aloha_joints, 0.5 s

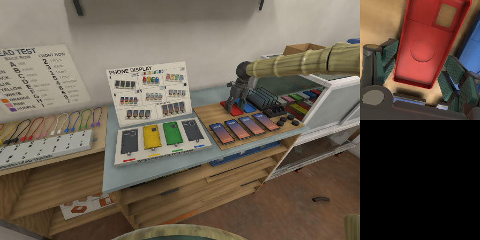R joints 123 37 38 85 -59 -66 10, 852 -324 881, 0 0 -100, 33 -95 1, 79. Torso joints 534. Base. Camera 135 0 1392, 76 1 -65, 1 -100 0
[2.149, 0.637, 0.671, 1.481, -1.025, -1.145, 0.180, 0.71, 0.534, 0.000, 0.000, 0.000]

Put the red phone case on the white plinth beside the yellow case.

[2.149, 0.638, 0.670, 1.484, -1.026, -1.142, 0.181, 0.62, 0.534, 0.000, 0.000, 0.000]
